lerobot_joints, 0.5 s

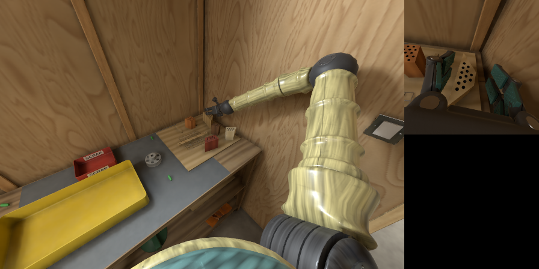R joints 132 56 14 94 12 17 115, 897 -601 140, 84 -8 -53, -10 -99 -1, 71. Torso joints 683. Base. Head -31 39. Camera 123 -46 682, 66 -40 -63, -52 -85 0
{"j1.pos": 131.8, "j2.pos": 55.8, "j3.pos": 14.4, "j4.pos": 94.0, "j5.pos": 11.7, "j6.pos": 17.2, "j7.pos": 115.3, "grip.pos": 63, "t1.pos": 682.8, "forward.pos": 0.0, "left.pos": 0.0, "turn_left.pos": 0.0, "pan.pos": -31.5, "tilt.pos": 39.1}

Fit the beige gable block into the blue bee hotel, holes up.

{"j1.pos": 124.2, "j2.pos": 55.3, "j3.pos": 19.7, "j4.pos": 90.5, "j5.pos": 10.3, "j6.pos": 18.5, "j7.pos": 116.3, "grip.pos": 53, "t1.pos": 682.8, "forward.pos": -0.1, "left.pos": 0.0, "turn_left.pos": 0.0, "pan.pos": -31.4, "tilt.pos": 39.1}
